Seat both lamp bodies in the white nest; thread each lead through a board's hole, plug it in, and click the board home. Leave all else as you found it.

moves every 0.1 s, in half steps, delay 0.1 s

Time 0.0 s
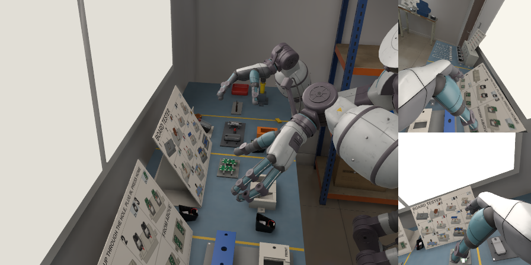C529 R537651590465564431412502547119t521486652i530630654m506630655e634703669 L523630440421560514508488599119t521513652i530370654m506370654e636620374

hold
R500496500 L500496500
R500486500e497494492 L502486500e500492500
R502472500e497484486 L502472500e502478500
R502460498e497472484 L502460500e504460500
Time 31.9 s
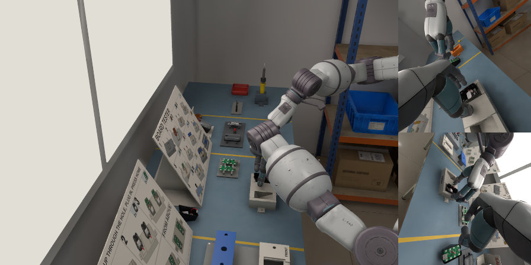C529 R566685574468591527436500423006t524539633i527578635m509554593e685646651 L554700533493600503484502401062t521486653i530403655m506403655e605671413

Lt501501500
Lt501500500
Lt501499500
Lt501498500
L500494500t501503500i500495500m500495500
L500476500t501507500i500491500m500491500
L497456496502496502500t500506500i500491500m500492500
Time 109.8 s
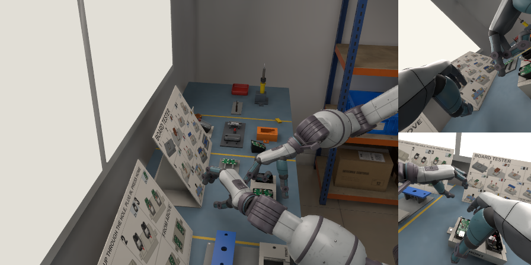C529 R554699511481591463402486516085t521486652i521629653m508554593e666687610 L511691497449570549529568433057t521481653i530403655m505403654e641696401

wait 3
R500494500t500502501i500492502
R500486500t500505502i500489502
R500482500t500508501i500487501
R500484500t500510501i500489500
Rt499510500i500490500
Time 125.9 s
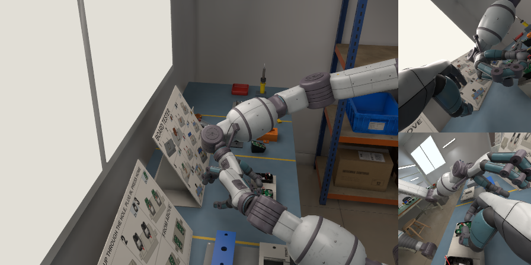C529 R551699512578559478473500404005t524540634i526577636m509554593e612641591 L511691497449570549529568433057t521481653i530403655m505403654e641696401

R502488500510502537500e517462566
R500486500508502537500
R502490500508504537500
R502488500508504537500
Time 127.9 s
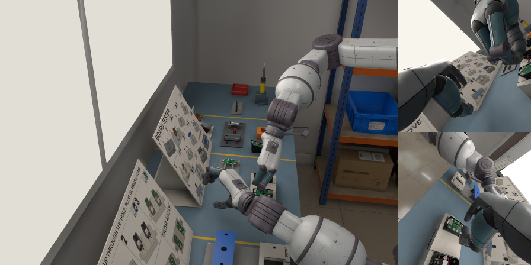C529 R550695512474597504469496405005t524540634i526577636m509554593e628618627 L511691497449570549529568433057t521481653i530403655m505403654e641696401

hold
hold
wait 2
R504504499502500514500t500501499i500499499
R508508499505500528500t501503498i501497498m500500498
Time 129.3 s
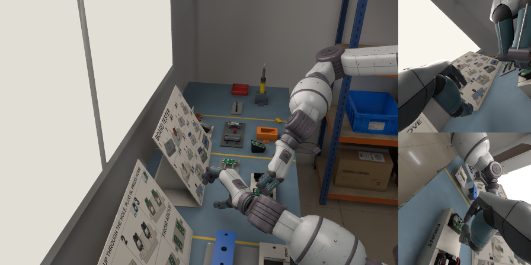C529 R551699512447584509471492405001t524543633i527574635m509554592e636631631 L511691497449570549529568433057t521481653i530403655m505403654e641696401

hold
Rm500500501
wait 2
Rt500504500i500497500
Rt500505500i500496500
Ri500496500
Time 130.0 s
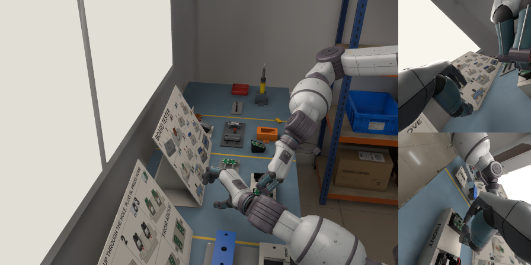C529 R551699512447584509471492405000t524545633i527572635m509554593e636631631 L511691497449570549529568433057t521481653i530403655m505403654e641696401

Rt500504500i500496500
Rt500503500i500496500
Rt500503500i500495500
Rt500504500i500495500
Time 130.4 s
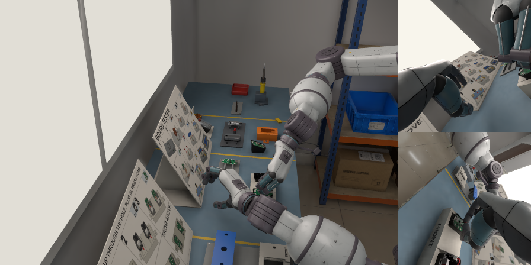C529 R551699512447584509471492405000t524548634i527568636m509554593e636631631 L511691497449570549529568433057t521481653i530403655m505403654e641696401

Rt500500499i500499500
Rt501504498i501496498m500500499
Rt501508496i501493496m500499496
Rt501510495i502491495
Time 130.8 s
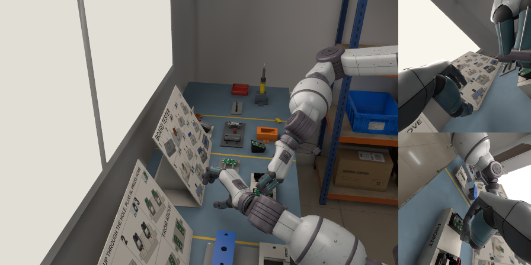C529 R551699512447584509471492405000t524548634i527567636m509554591e636631631 L511691497449570549529568433057t521481653i530403655m505403654e641696401

Rm500500496
Rm500500496
R498500500496500490500m500500496
R494500503492500479500m500500496
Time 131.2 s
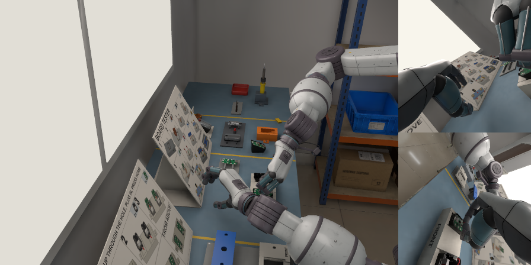C529 R551699512448585509471492405000t524549634i528567636m509554586e635630630 L511691497449570549529568433057t521481653i530403655m505403654e641696401

R492498503490498473500
R494500501489498471500m500500496
R494500501489498471500
R494500503489498469500m500501497
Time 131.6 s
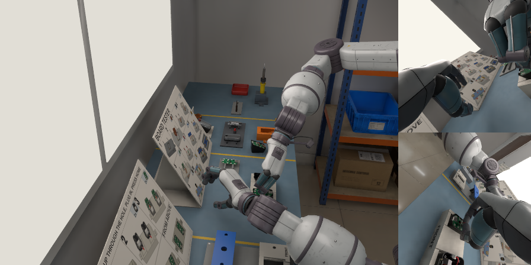C529 R550700512466594501470490405000t524549634i528567636m509554581e631621629 L511691497449570549529568433057t521481653i530403655m505403654e641696401

R494502503489498469500
R494502503489498471500e481478485
R496504501493500481500m500501498
R498502500496500490500
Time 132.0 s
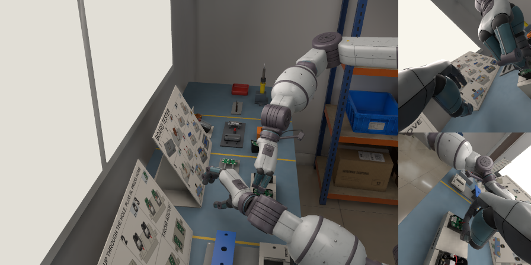C529 R550700512483598494469489405000t524549634i528567636m509555579e628616627 L511691497449570549529568433057t521481653i530403655m505403654e641696401

R500504500
R500504500
R502504500
R504504501
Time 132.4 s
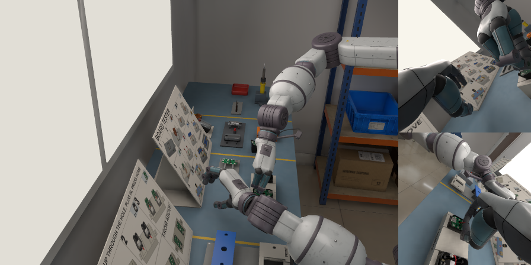C529 R550700512485599493469489405000t524549634i528567636m509556578e628616627 L511691497449570549529568433057t521481653i530403655m505403654e641696401

R505504503
R505504503
R505504503503500495500
R502504502506500489500
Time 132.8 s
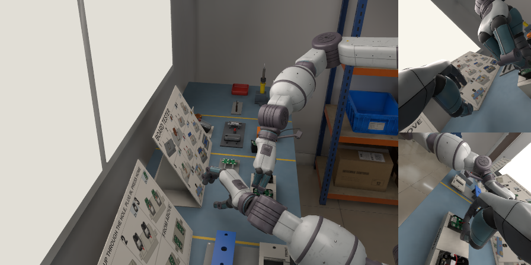C529 R551700512486599494469490405000t524549634i528567636m509556578e628616627 L511691497449570549529568433057t521481653i530403655m505403654e641696401

R500504500509496480500
R498504498511492478500
R500504498509500480500
R500502498506514485500e483482484
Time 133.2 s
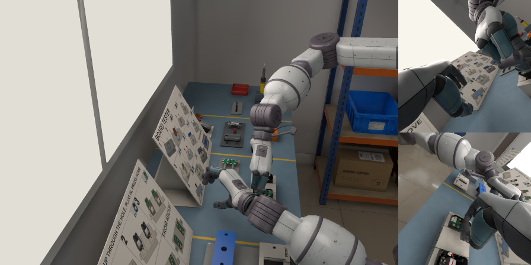C529 R551701512500600500470500404000t524549634i528567636m509556578e623615622 L511691497449570549529568433057t521481653i530403655m505403654e641696401

R500502498503512495500
R500502498501498504500
R500504500499494506500
hold
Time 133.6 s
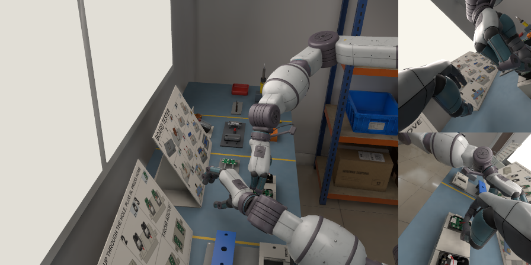C529 R550701512500600500468500405000t524549634i528567636m509556578e622614622 L511691497449570549529568433057t521481653i530403655m505403654e641696401

hold
R500502500505500505500
R500502502510500511500
R500500502512500514500
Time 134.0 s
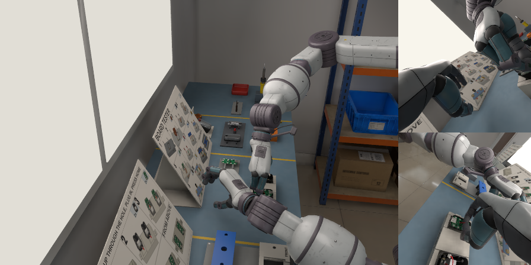C529 R550701512497600503468502405000t524549634i528567636m509556578e622612621 L511691497449570549529568433057t521481653i530403655m505403654e641696401

R500500502513500516500
R500502500510500513500
R502502498505500507500
R503502495503500504500
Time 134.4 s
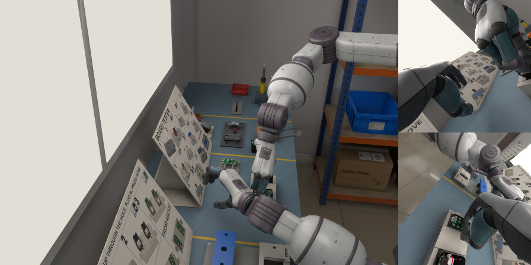C529 R550701512488599510468506406000t524549634i528567636m509556578e621609621 L511691497449570549529568433057t521481653i530403655m505403654e641696401

hold
R503502495e495492495
R503504495e497494496
R503504495497500494500
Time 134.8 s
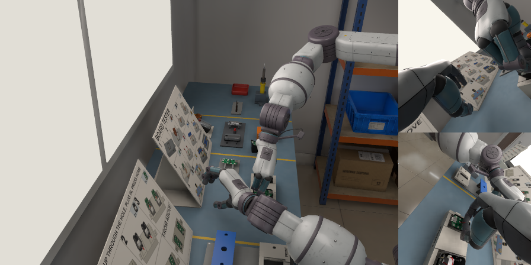C529 R551701512488599511468506406000t524549634i528567636m509556578e621608621 L511691497449570549529568433057t521481653i530403655m505403654e641696401

R502504498490498487500
R500504500485494482500
R500504502485492480500
R500504502487502484500
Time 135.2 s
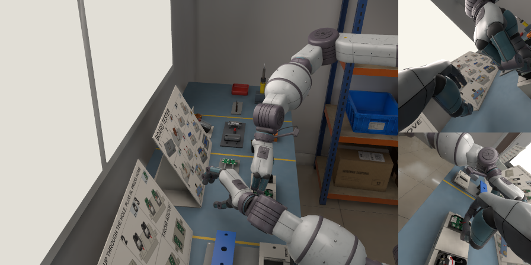C529 R551701512498600502471501404000t524549634i528567636m509556578e622612621 L511691497449570549529568433057t521481653i530403655m505403654e641696401

R500504502490514489500e505506505
R500504502498510498500
R500504502503498504500
R500504500503494504500
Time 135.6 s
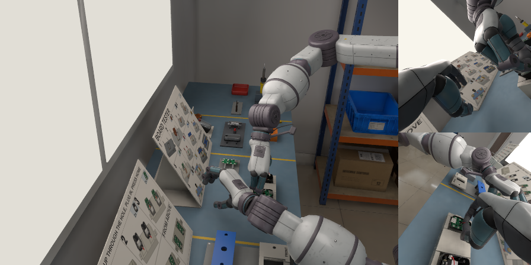C529 R551701512501600499467500406000t524549634i528567636m509556578e622612621 L511691497449570549529568433057t521481653i530403655m505403654e641696401

hold
hold
hold
Rt501505496i500495496m500500504
Rt501499498i500502498m500499507
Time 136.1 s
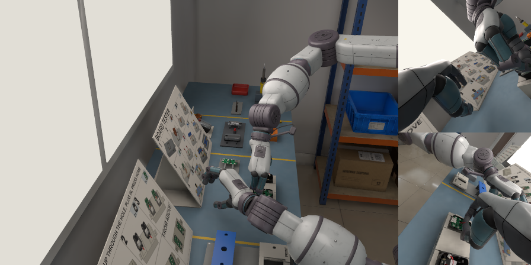C529 R550701512500600500468500405000t524549634i528567636m509556578e622612621 L511691497449570549529568433057t521481653i530403655m505403654e641696401

Rt500494500i499507500m500499512
Rt500493501i499507501m500499510
Rt500494501i499505501m500500507
Rt500498500
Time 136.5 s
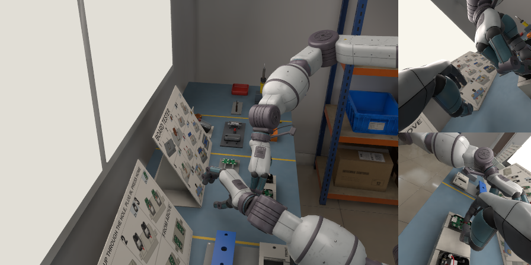C529 R551701512500600500468500405000t524543633i527574636m509554591e622613621 L511691497449570549529568433057t521481653i530403655m505403654e641696401

R500500500
hold
hold
hold
R500496498
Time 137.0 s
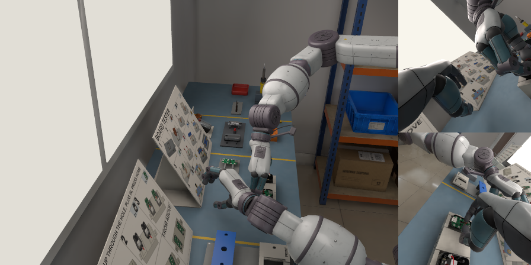C529 R551701512500600500468500405002t524542633i527575636m509554593e622613621 L511691497449570549529568433057t521481653i530403655m505403654e641696401

R500494498
R498494498
R500496500
R500496500
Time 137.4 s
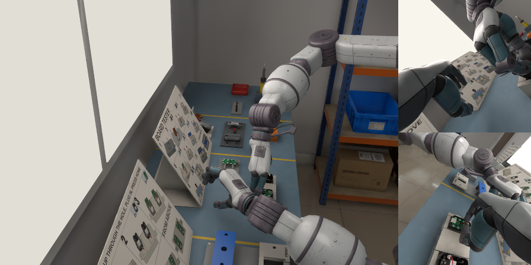C529 R550700512500600500468500405002t524542633i527575636m509554593e622612621 L511691497449570549529568433057t521481653i530403655m505403654e641696401

R500496500
hold
hold
hold
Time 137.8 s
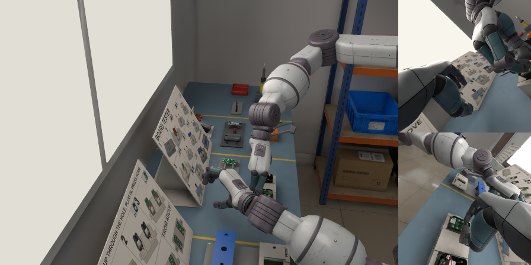C529 R550700512500600500468500405002t524542633i527575636m509554593e622612621 L511691497449570549529568433057t521481653i530403655m505403654e641696401

Rt500504500i500496500
Rt500506500i500495500
Ri501494500
Rt500504500i501494499
Rt500503500
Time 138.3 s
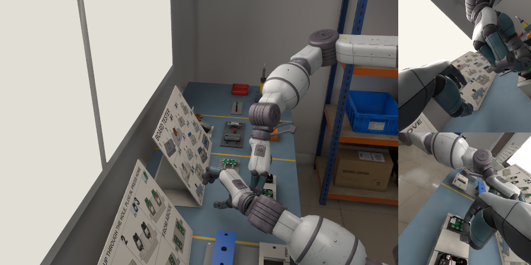C529 R550700512500600500468500405000t524548633i527568636m509554593e622612621 L511691497449570549529568433057t521481653i530403655m505403654e641696401

Rt500503500i500496499
Rt500504500i500495499
Rt500504500
Rt500505500i501496499
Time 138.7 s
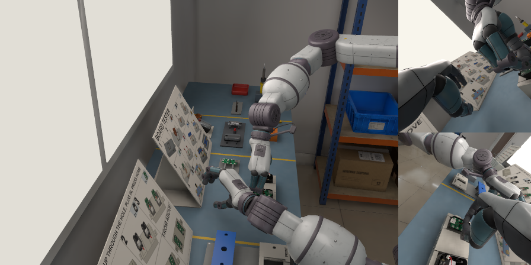C529 R550700512500600500468500405000t524550634i528565636m509554593e622612621 L511691497449570549529568433057t521481653i530403655m505403654e641696401

Rt501503498i501496498m500500499
Rt501507496i502493496m500500496
Rt501509494i502490494
Rm500500496
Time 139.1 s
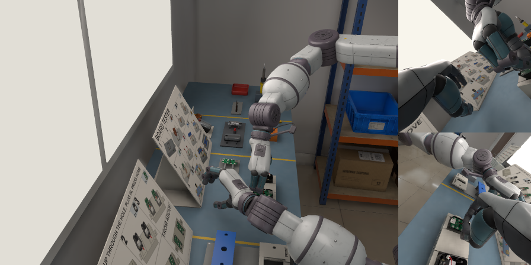C529 R550700512500600500468500405000t525551634i529565636m509554590e622612621 L511691497449570549529568433057t521481653i530403655m505403654e641696401

Rm500500496
Rm500500496
Rm500500496
Rm500500496
